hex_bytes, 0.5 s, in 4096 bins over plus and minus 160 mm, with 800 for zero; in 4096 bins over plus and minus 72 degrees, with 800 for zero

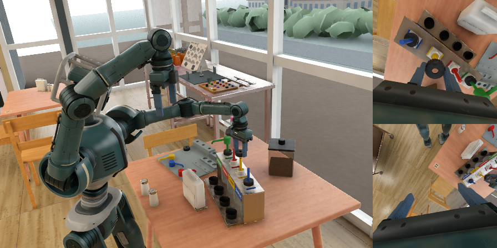R -91 337 976, 0 100 0, 30 0 95, 110. L 190 707 1314, 0 100 0, -57 0 82, 43. Base. Camera 1804, -3 38 92, 100 8 0

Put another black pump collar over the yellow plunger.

8008008008008008000007FF7FB8097FF8012DEA06800800800
